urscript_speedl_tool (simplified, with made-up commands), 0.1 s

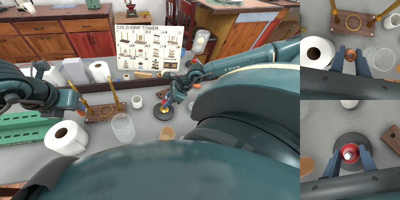R 79 445 360, -45 89 6, 10 -1 99, 38. L -251 312 227, -2 91 42, 100 0 4, 22. Base. Head -38 50. Camera 540, 0 77 64, 100 0 0

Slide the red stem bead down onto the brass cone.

right: speedl(in_tool([-0.047, 0.000, 0.084, 0.00, 0.00, 0.00]), a=5)
right: rq_move(174)
left: speedl(in_tool([0.000, 0.000, 0.000, 0.00, 0.00, 0.00]), a=5)
left: rq_move(218)
set_base([0.000, 0.000, 0.00])
set_head([0.00, 0.00])
